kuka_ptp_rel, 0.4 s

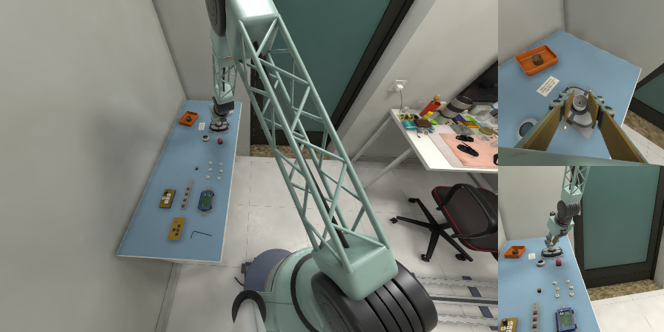R joints -27 59 96 0 -15 0, 948 476 82, 57 30 -77, 46 -89 0, 37. Torso joints 228. Camera 51 214 845, 56 3 -83, 5 -100 0

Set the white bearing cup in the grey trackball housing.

PTP_REL {A1 0.03, A2 1.36, A3 -0.34, A4 -0.06, A5 -1.00, A6 0.04}
GRIP(28.6)
